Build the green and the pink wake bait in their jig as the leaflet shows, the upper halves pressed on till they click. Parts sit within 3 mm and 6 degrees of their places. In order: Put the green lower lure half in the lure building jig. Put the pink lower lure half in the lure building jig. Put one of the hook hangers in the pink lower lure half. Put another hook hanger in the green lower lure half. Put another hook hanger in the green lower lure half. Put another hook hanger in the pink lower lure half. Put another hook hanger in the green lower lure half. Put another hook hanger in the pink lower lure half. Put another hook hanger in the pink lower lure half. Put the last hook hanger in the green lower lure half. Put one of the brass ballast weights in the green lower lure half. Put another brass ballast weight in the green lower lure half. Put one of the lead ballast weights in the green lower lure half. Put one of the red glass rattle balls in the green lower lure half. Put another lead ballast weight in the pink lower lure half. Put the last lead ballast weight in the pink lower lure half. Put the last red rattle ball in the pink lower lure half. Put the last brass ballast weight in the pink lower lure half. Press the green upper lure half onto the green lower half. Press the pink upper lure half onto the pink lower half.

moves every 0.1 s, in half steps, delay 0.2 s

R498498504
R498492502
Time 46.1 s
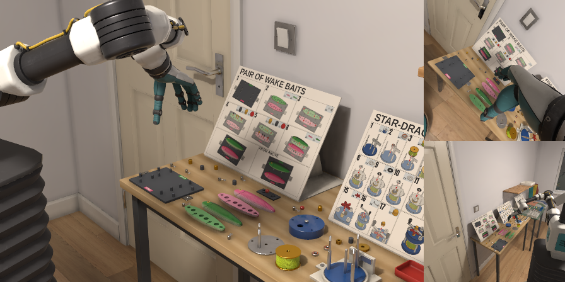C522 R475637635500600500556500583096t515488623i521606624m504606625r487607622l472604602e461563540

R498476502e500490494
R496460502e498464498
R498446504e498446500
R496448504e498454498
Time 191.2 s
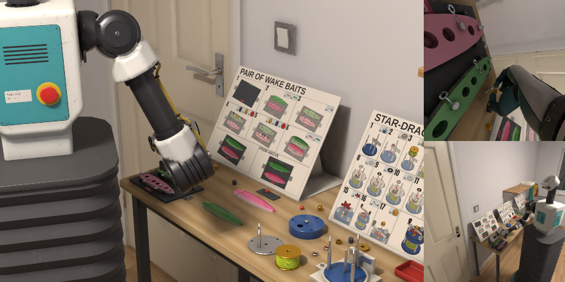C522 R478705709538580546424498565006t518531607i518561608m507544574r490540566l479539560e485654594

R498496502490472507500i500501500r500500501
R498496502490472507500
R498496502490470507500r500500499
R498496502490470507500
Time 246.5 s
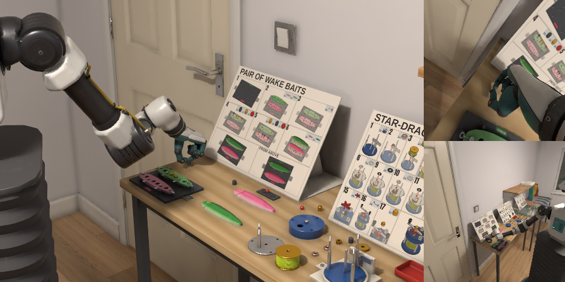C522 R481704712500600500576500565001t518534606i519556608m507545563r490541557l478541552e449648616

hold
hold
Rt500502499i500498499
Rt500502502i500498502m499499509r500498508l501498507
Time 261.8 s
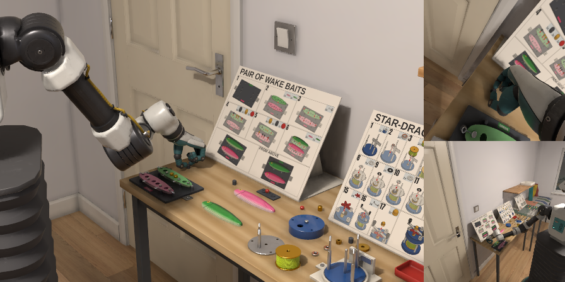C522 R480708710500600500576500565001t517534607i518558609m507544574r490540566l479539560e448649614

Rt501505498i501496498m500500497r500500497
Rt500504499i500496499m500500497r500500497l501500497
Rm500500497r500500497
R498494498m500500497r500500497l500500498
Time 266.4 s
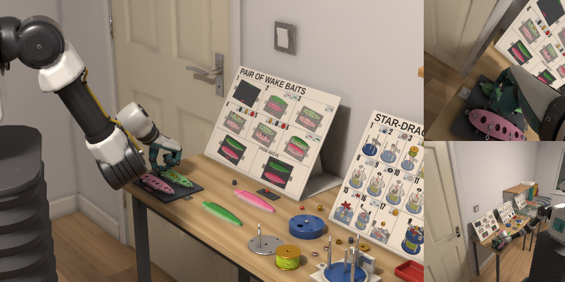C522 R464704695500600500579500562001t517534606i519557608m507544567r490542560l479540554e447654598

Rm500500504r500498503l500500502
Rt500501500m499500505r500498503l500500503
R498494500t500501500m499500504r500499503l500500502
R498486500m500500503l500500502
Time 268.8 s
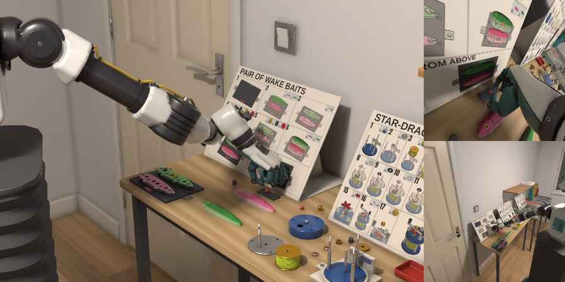C522 R536704664500600500594501467008t517531607i518563608m506544574r491540566l479539559e476629603

R498496498500500500500
hold
hold
R496500500
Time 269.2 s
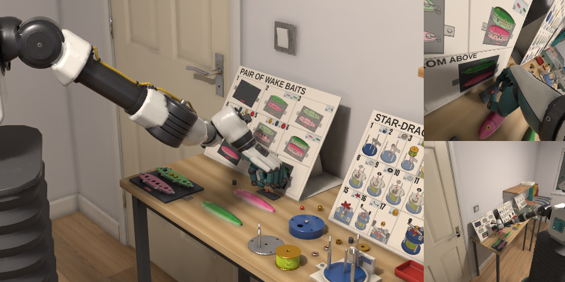C522 R536705664500600500594500467008t517531607i518563608m506544574r491540566l479539559e475630603

R496506500
R496510498
R496508500
R496506500
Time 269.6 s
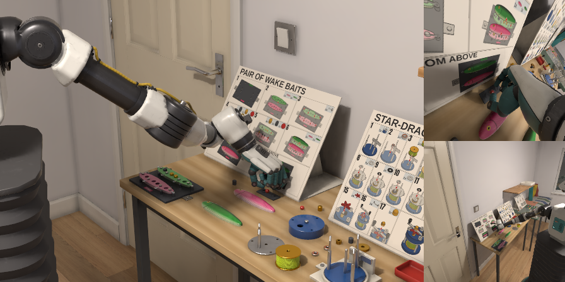C522 R536706664500600500594500467008t517531607i518563608m506544574r491540566l479539559e474631604

R498504500
R498500498
hold
hold
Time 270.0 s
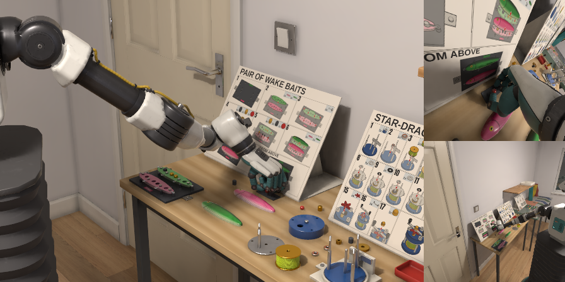C522 R536708664500600500594500467008t517531607i518563608m506544574r491540566l479539559e473632605

hold
Rt500505500i500495500
hold
Ri500495500
Ri501494500
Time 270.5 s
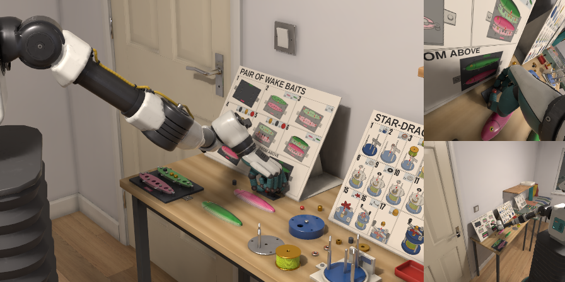C522 R536708664500600500594500467006t517532607i518563608m506544574r491540566l479539559e473633605

Rt500498499i500498499
Rt501501497i501496497m500500499r499500499l500500499
Rt501505496i501495496m500500497r500500497l500500497
Rt501507497i501495497r500500497
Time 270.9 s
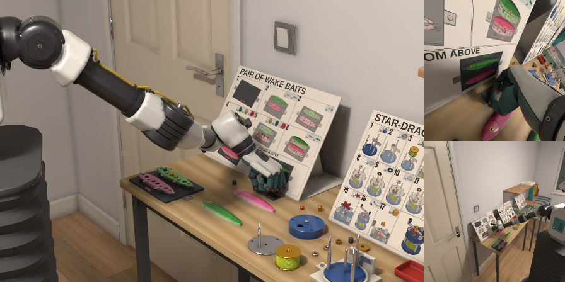C522 R536708664500600500594500467001t517534607i518558609m506544574r491540566l479539559e473632605

Rt501507497i501493497m500500497r500500497l501500497
Rm500500497r500500497l501501498
R498490500m500500497l501501498
R498484500t500507497m500500497r500500497l500500498
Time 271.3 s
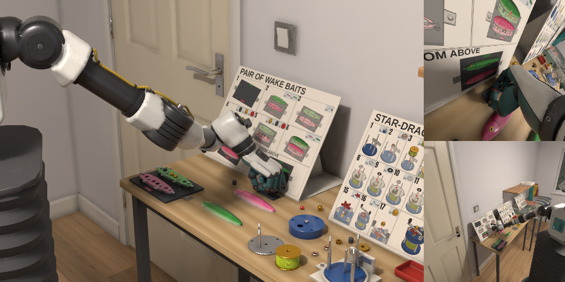C522 R536708664500600500594500467000t518535605i519557607m506544571r490540562l479539556e473633605

R488468501500496500500m500500497l500500498
R468448504500488500500m500500497r500501497l500500498
R437448510500480500500
R405468516500476500500t501507497m500500497l500501499
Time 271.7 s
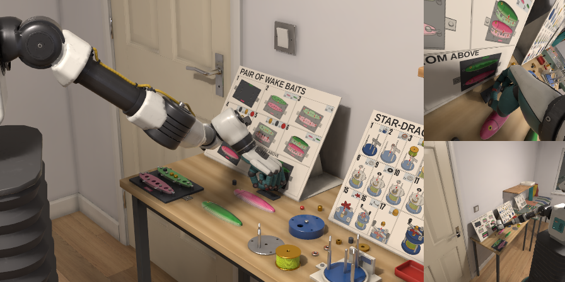C522 R535705664500600500595500468000t517535606i519556608m506544567r491540559l479540553e475630603

R386488521500476502500m500501498r499501499l500501499
R382496523500476502500
R382498525500474502500
R384498525500474500500r500501499l500501499
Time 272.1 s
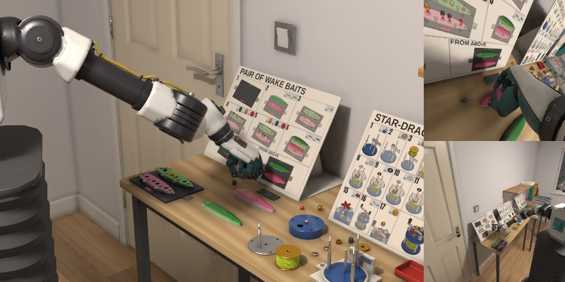C522 R518699667501600500599499483000t517535606i519556608m506544564r490541557l479541552e481624595

R386498523500476500500
R386498523500476500500
R399506520500478502500
R427518515500482500500
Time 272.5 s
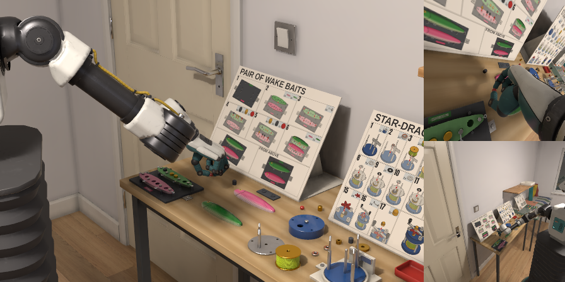C522 R495699672501600500600499501000t517535606i519556608m506545563r490542556l478542551e472636592

R459520509500488500500
R482512503
R496502500
hold
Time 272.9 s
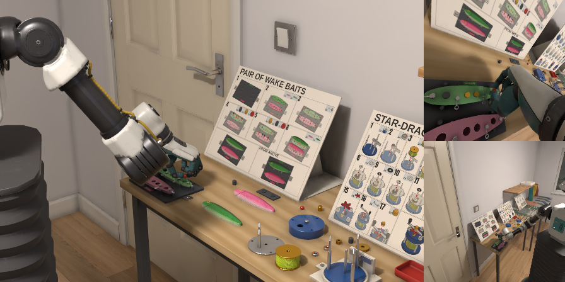C522 R479702676500600500599500514000t517535606i519556608m506545563r490542556l478542551e459647591

hold
hold
hold
R500500502
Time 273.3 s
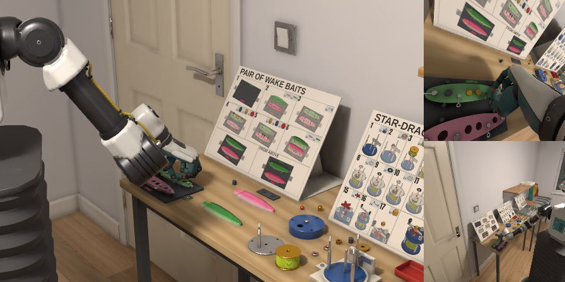C522 R478702676500600500599500515000t517535606i519556608m506545563r490542556l478542551e459648591

R500502502
R498502500
R498504500
R498504500
R498502500
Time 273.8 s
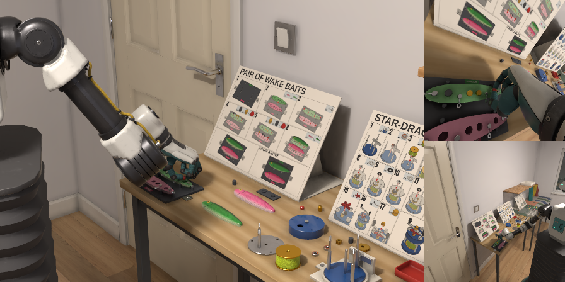C522 R479703676500600500599500515000t517535606i519556608m506545563r490542556l478542551e458648591

R498500500
hold
hold
hold
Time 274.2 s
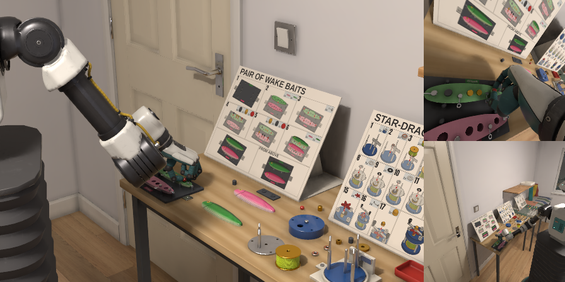C522 R479704676500600500599500515000t517535606i519556608m506545563r490542556l478542551e458648591

Rt501503499i501496498
Rt501500500i500499500
Rt500498500i500502500
Rt499496500i499504500
Rt499496501i499504500
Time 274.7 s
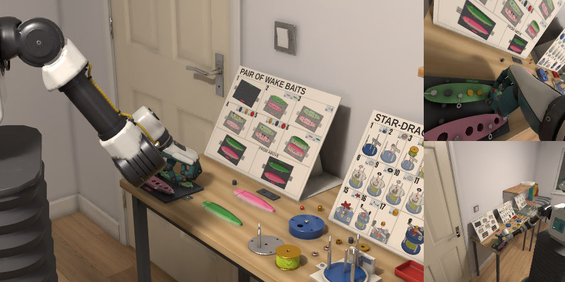C522 R479704676500600500599500515001t518534606i518557608m506545563r490542556l478542551e458648591

Rt500498500i500504500m500500501r500500501l500500501
Ri500503500m500499505r500500503l500498504
Rm500498507r500499503l500499503
R498492500m500499507r500498507l501498505
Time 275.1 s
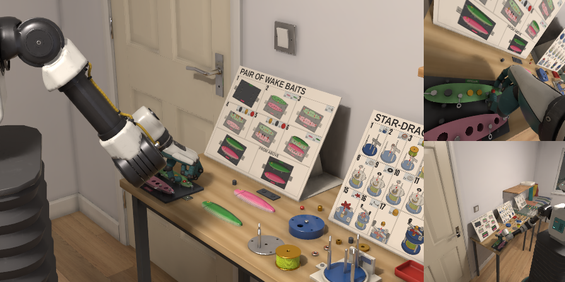C522 R479704676500600500599500515007t517531606i518562608m506545564r490542557l478542551e458648591

R498486500m500500506l500500503
R514478503500504500500r500500504l500500503
R542472505500510500500r500500502l500500502
R573474511500514500500r500500502
